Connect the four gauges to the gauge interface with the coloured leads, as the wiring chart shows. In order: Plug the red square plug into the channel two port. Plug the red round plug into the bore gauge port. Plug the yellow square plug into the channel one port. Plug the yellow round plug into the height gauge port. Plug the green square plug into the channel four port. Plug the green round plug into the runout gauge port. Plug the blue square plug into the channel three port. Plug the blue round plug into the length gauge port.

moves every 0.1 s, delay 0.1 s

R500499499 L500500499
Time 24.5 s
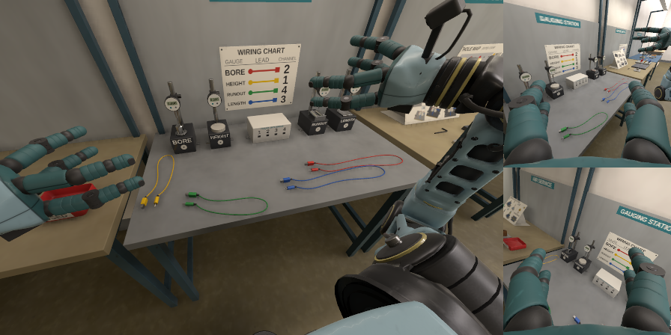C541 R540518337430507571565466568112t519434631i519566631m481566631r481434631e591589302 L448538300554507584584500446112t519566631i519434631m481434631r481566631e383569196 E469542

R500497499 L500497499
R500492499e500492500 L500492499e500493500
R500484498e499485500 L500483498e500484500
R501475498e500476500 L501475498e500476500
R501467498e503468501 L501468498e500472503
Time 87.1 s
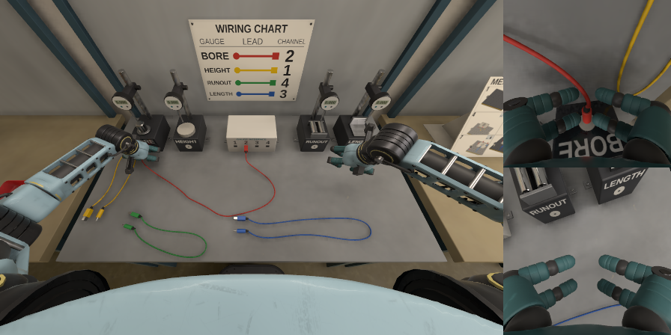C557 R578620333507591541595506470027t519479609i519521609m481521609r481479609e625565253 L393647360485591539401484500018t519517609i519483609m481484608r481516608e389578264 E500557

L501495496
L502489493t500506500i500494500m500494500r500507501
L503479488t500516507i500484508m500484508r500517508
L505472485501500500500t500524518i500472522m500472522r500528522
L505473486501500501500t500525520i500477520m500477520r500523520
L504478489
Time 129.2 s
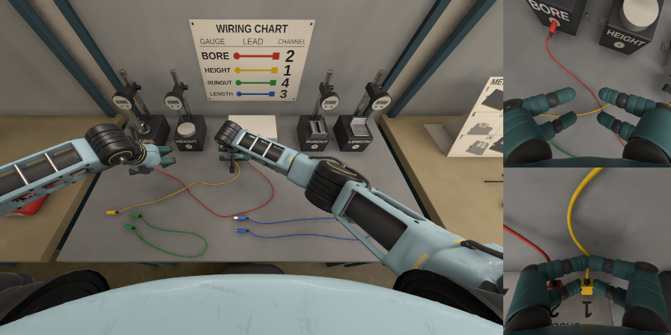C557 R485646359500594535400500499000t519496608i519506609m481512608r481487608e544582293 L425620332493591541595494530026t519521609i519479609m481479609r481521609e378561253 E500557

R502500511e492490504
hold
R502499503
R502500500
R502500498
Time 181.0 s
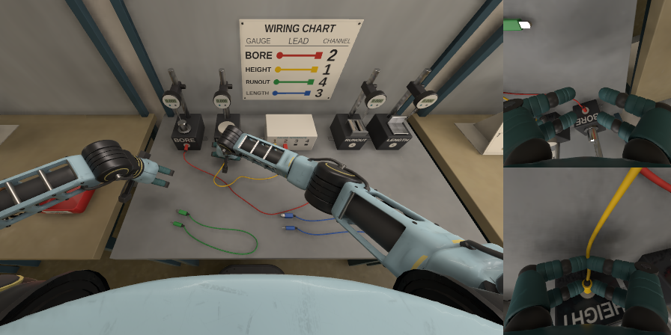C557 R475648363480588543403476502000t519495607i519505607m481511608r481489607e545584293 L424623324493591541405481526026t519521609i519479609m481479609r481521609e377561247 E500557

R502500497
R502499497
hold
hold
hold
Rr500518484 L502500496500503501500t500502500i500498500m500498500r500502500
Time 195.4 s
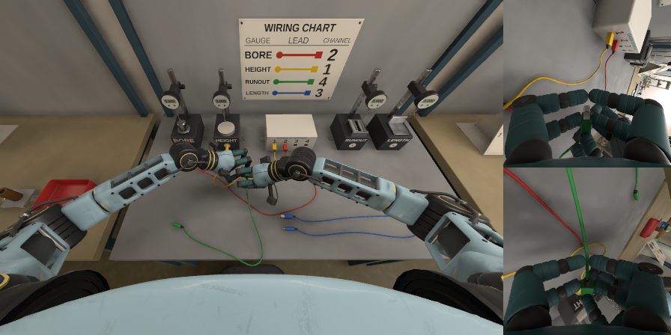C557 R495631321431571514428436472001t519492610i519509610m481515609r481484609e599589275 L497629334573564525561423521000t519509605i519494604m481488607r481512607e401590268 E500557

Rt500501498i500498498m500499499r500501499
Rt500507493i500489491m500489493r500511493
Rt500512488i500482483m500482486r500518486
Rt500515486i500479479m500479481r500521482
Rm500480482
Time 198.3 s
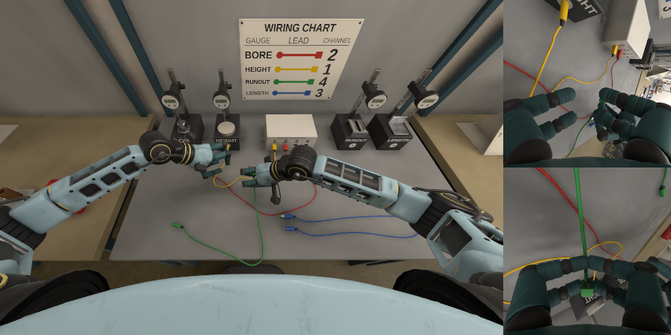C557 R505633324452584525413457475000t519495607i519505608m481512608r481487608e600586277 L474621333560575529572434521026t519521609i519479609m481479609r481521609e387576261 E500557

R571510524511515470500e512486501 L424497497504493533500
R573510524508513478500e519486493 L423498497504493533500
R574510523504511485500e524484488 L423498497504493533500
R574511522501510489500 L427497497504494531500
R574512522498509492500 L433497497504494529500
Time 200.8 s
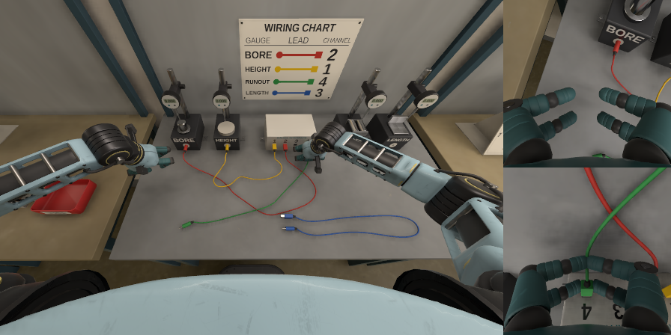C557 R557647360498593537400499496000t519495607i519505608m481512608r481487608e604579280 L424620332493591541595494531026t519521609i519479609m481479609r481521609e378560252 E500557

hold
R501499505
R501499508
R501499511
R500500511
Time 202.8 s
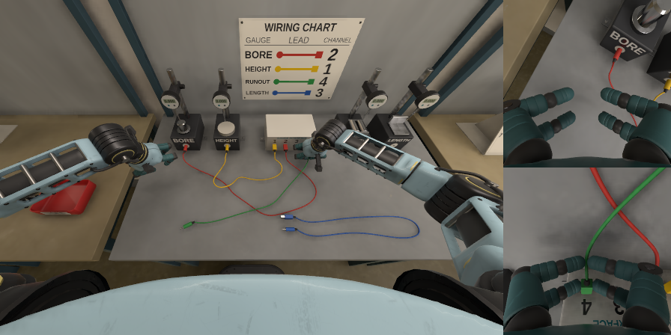C557 R558644359498593537400499496012t519485608i519513608m481516609r481484608e605577278 L426623334494591541582482553030t519523609i519477609m481477609r481523609e379564254 E500557

R515462463504497497500t500492501i500510501m500508500r500492501 L516518496499453478500e508517509
R524466454502496495500i500506500m500506500r500494500 L518519486497452478500
R530471446501495493500i500503500m500504500r500496500 L519520470493451479500
R534474442500494492500t500499500 L520519454490451481500
R534476442500493492500 L519517438486454484500
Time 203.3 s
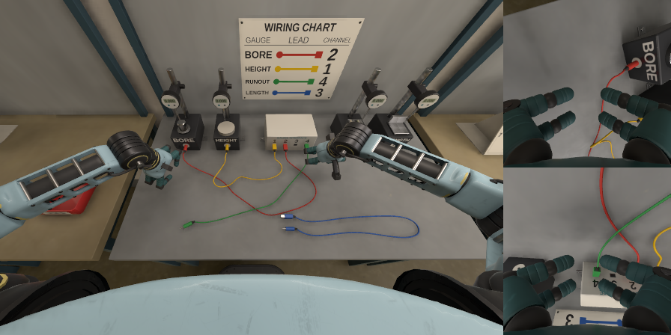C557 R567630342502591541401506491029t519477609i519522609m481523609r481477609e619568266 L433630328497594533524469592030t519523609i519477609m481477609r481523609e381569255 E500557

R532478445499494493500 L519516427484457487500
R525483456499495494500 L518514421482460491500
R518488468 L517513420481462493500
R510493482499498497500 L515515428482467495500
L512517440485473497500
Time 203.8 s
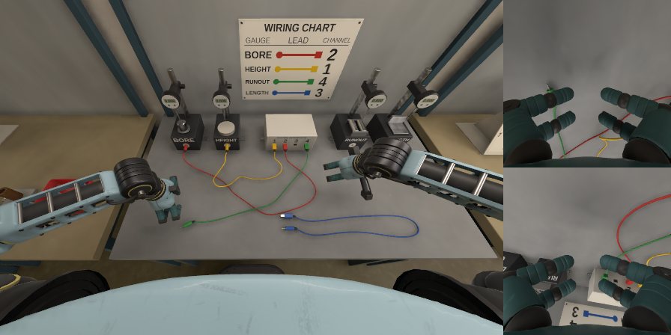C557 R576624327506591542402513485029t519477609i519522609m481523609r481477609e627558254 L440636301499599512472488595030t519523609i519477609m481477609r481523609e380569250 E500557

L508519458489482499500
L504519475
L502514488497496500500
hold
hold
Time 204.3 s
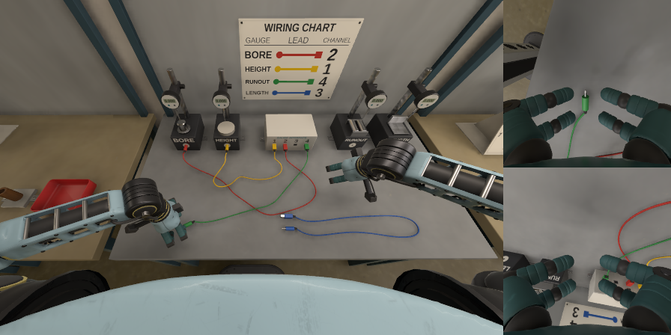C557 R577623326507591541402514485029t519477609i519522609m481523609r481477609e627557252 L443643287499600500453499588030t519523609i519477609m481477609r481523609e380571247 E500557

hold
hold
L500507498t500496500i500504500m500504500r500496500
L500514497499500499500t500498499i500503499m500503498r500497499
L500521497t500497500i500504500m500503500r500497500
L499524497t500498499i500502499m500503499r500497499
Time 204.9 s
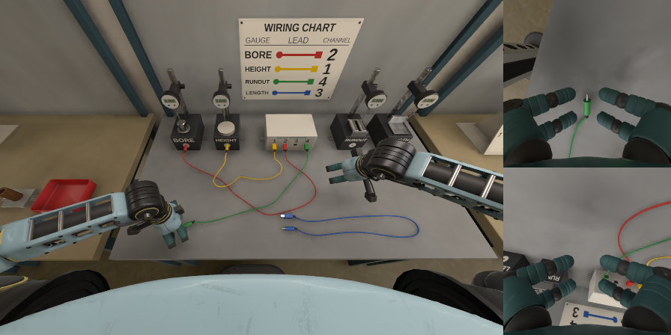C557 R577623326507591541402514485029t519477609i519522609m481523609r481477609e627557252 L443647287500600499453500588025t519521609i519480608m481480608r481520609e380573247 E500557

L500522498t500496501i500504501m500504501r500496501
L499519498t500499500i500501500m500501500r500499500
L500512499t500498499i500504498m500504498r500496498
L500506499t500499499i500501499m500502499r500498499
Lt500497499i500504498m500504498r500496498
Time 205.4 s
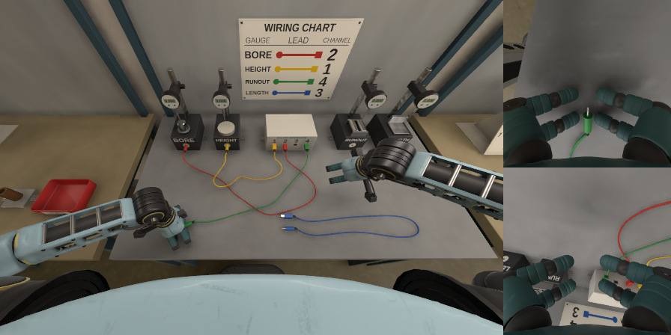C557 R577623326507591541402514485029t519477609i519522609m481523609r481477609e627557252 L442653287500600499453501588017t519517607i519483607m481484607r481516607e382576247 E500557

R500500499 Lt500496498i500506497m500506497r500494497
Lt500496498i500507497m500506497r500494497
Lt500497499m500505498r500495498
Lt500497499i500504499m500505498r500495498
Lt500497500
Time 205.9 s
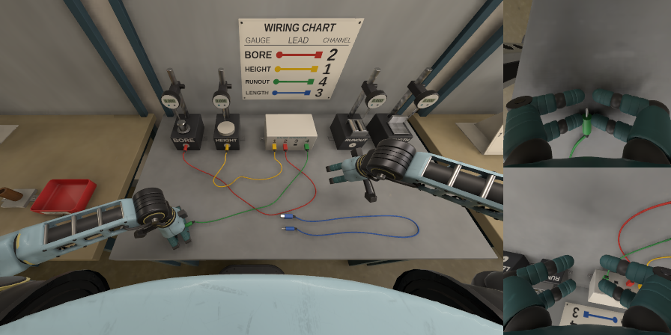C557 R577623326507591541402514485029t519477609i519522609m481523609r481477609e627557252 L443654287500600499453501588006t519513606i519490605m481488606r481512606e382576246 E500557

hold
hold
hold
L500497499
L500493499
L500487499r500495498
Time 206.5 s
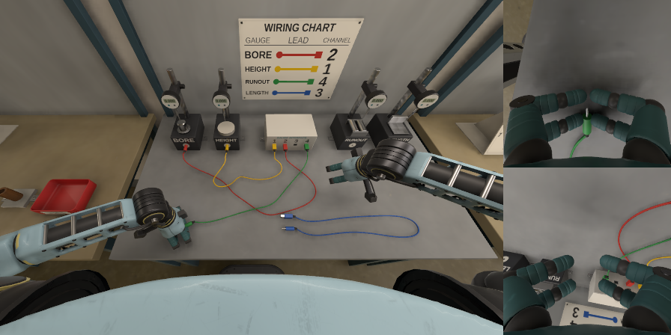C557 R577623326507591541402514485029t519477609i519522609m481523609r481477609e627557252 L443653287500600499453501588003t519511606i519492604m481488606r481512606e382575246 E500557

R499499499 L501481501501501500500m500505498
R494499498500500501500 L504473509504505499500
R485499498500499502500 L509467520508511499500
R470499497500499504500 L517469537515519498500
R455499497500498506500e490516523 L526474553521527498500
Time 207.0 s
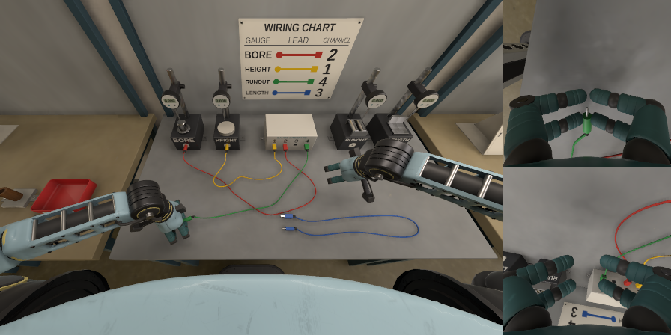C557 R573623326505591541402513484029t519477609i519522609m481523609r481477609e626558254 L445643292502600507462494592003t519511606i519492604m481488607r481512607e381573248 E500557

R440500496500498507500 L533480564524534500500
R429499495500497509500 L539482569525539502500e522522531
R423499494499497510500 L544484568523543506500e528522539
R421498493498497512500 L549486564521546508500
R421498493495495517500 L553488556517548508500
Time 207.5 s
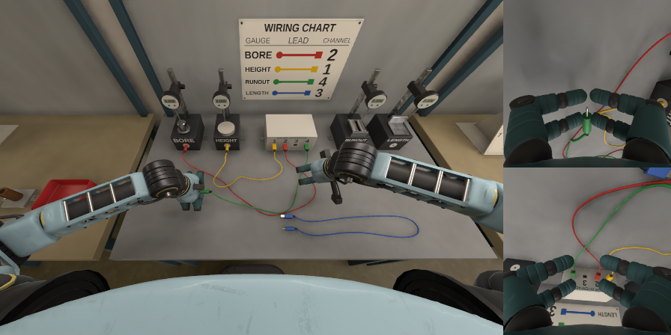C557 R546623324493591540402501481029t519477609i519522609m481523609r481477609e618570267 L460636319509594533513466593003t519510606i519492604m481488607r481512607e390582261 E500557

R421498492491493523500 L555490547514549505500
R423497492487492531500 L554491534511548499500
R427496492484491537500 L553491524511547492500
R438495493484491537500 L550491514511544484500
R450495494486492534500 L546491507512541479500
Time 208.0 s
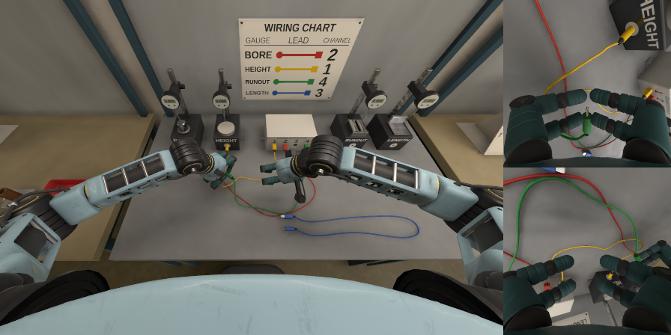C557 R515623320455587521412460475029t519477609i519522609m481523609r481477609e608579274 L482633333534587534564451559003t519510606i519492604m481488607r481512607e399584272 E500557

R465495496490494527500 L541491502512536476500
R477496498493496520500e497506498 L535491499512530476500
L526493498510521479500
R495499500 L517495498508514484500
L509497499
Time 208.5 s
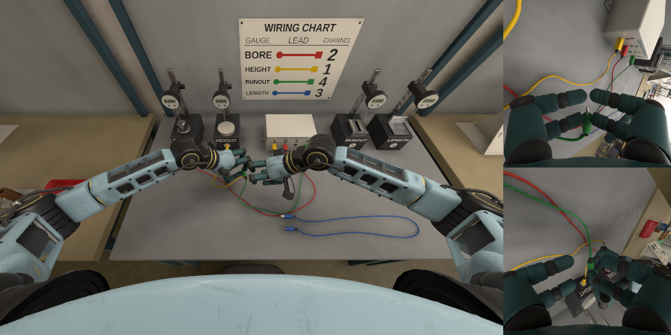C557 R504621319433574510427437475029t519477609i519522609m481523609r481477609e606582274 L496629334569568525564427524002t519510606i519492604m481488607r481512607e399585272 E500557

R500500499500500501500
hold
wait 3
R500499499
hold
hold
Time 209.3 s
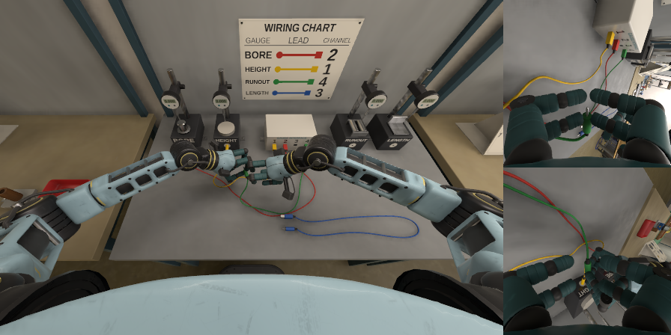C557 R504621319432573509427436475029t519477609i519522609m481523609r481477609e607582273 L497629334572565524561424521002t519510606i519492604m481488607r481512607e399585271 E500557

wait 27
R495505500503502501500t500501499i500498499m500498499r500502499
R489511500506504502500t500503499i500495498m500495498r500505498
R482519501509505503500t500501499i500498499m500498499r500502499
R477523501510506503500t500504501i500496501m500496501r500504501
R478522502508505503500t500504501i500496501m500496501r500504501
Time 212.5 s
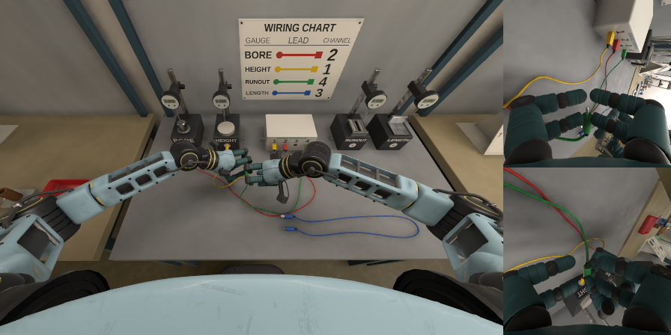C557 R500626320431570518428436474024t519479608i519519608m481519608r481480608e604586272 L497629334572565524561424521002t519510606i519492604m481488607r481512607e399585271 E500557

R481518502t500504501
R488512501t500505500i500495500m500495500r500505500
Rt500505500i500495500m500495500r500505500
Rt500505500i500495500m500495500r500505500
Rt500505500i500495500m500495500r500505500
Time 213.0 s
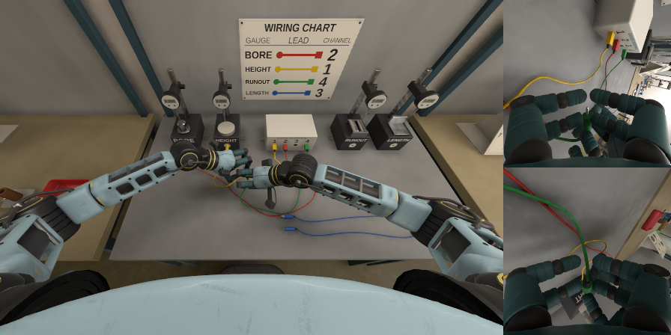C557 R495631321430568523428436473010t519487609i519513609m481513609r481487609e600590272 L498629334572565524561424521002t519510606i519492604m481488607r481512607e399585271 E500557

Rt500505500i500495500m500501500r500499500
Rt500505500i500495501
Rt500505500i500495500
Rt500505500i500495500
Rt500506499i500494500
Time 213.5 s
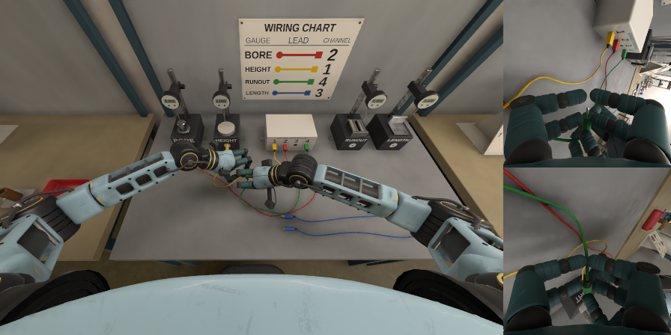C557 R495631321431568523428436473000t519493610i519508610m481514609r481486609e600590272 L497629334572565524561424521002t519510606i519492604m481488607r481512607e399585271 E500557

Rt500504496i500494495m500494496r500506496
Rt500510491i500485487m500485490r500515490
Rt500514485i500479478m500479483r500521483
Rt500514486i500479478m500480482r500520482
Ri500480480m500481483
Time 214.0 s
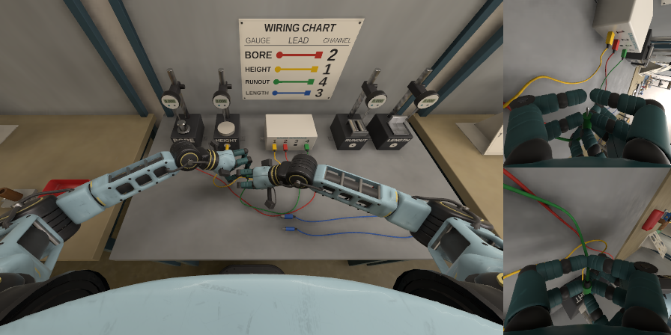C557 R495631321431568523428436473000t519494609i519506609m481511608r481489608e600590272 L498629334572565524561424521002t519510606i519492604m481488607r481512607e399585271 E500557

Rr500519483
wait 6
Li500500501m500504497
Lt500502501i500497502m500501499r500499499
Lt500505502i500493504m500497501r500503501
Lt500506503i500492504m500495502r500505502
Lm500495502r500505502
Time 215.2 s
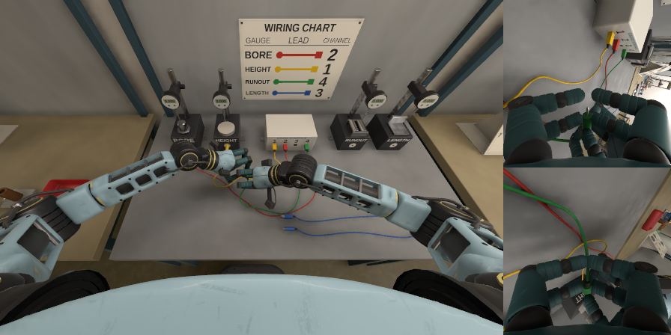C557 R495631321431568523428436473000t519494609i519506609m481511608r481489608e600590272 L497629334572565524561424521009t519513607i519488607m481487608r481513607e399585271 E500557

Lr500504502
L498498499t500505501i500494501m500495501r500506501
L493494498t500505500m500496500r500504500
R503500500501500498500 L484487498
R508500501501501496500 L472479498500500501500i500498500
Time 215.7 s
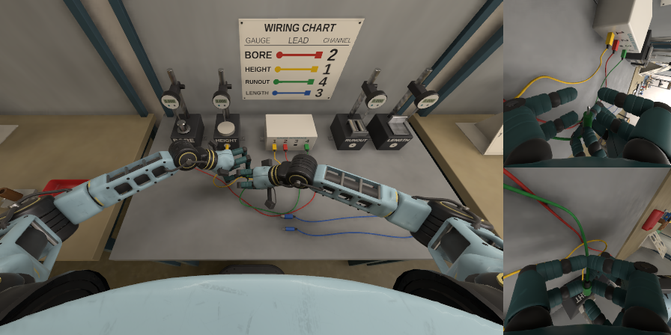C557 R495631321431568523428436473000t519494609i519506609m481511608r481489608e600590272 L496628334572565524561424521025t519521609i519480609m481480609r481521609e398584271 E500557

R518501503502503491500 L458476497501499505500
R533503505503505483500 L445479497501498513500
R548505508504507476500e513485502 L435485496502497520500
R563507511505508471500e516481502 L428491496503495526500
R572507513505509468500e518480500 L425495497503494530500
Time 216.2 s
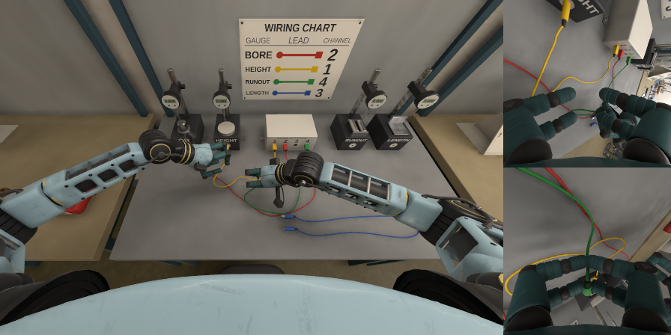C557 R509633324450581530414455476000t519494609i519506609m481511608r481489608e605586272 L474621333559576528573435522026t519521609i519479609m481479609r481521609e387573264 E500557

R578507514506510468500e519480497 L424497497504494532500
R580507514505510471500 L423497497504494533500
R581507514505509474500 L423498497504493533500
R582506514504508478500 L425498497504493532500
R582506513503507483500 L431498497504494530500
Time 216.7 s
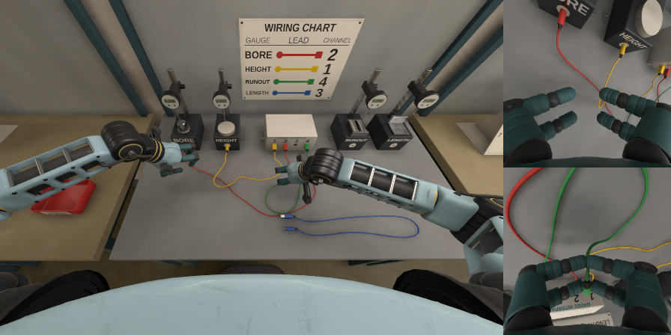C557 R541636330487591540401492486000t519494609i519506609m481511608r481489608e613578268 L443620332519591537592470527026t519521609i519479609m481479609r481521609e380562256 E500557

R582505514502506487500 L441497497504495526500
R581506513501505489500 L455498497503496520500
R581506513501505491500e520474479 L470498498502497514500
R580507513501505492500e517475481
R580508514501505493500 L493499499
